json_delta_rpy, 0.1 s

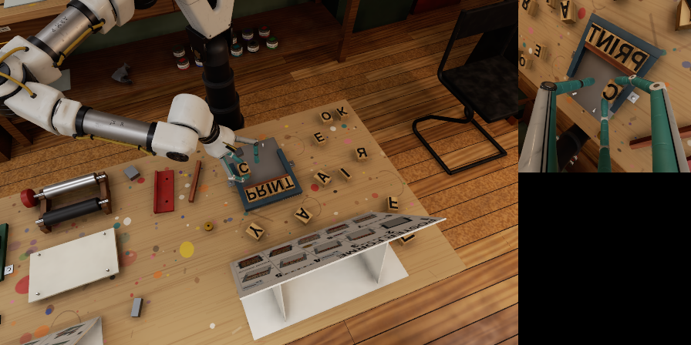R 404 -224 61, 17 39 -91, -37 -83 -42, 46, tips 0 -29 199, 26 14 199, -26 15 199. Base. Camera 822 -553 839, -41 36 -84, 70 72 -3

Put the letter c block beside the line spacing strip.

{"arm": {"position": {"x": 0.0, "y": -0.1, "z": -3.1}, "rotation": {"roll": -0.2, "pitch": 0.0, "yaw": 0.2}, "grip": 0.18}}
